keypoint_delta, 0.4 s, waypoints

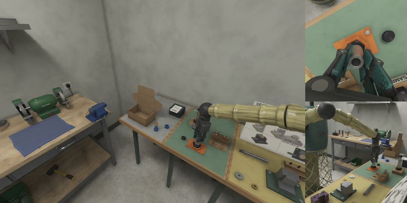R 314 636 573, 0 100 0, -20 0 98, 27. Camera 724, 0 52 85, 100 0 0

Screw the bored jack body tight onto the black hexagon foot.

R499501499481501530524500470
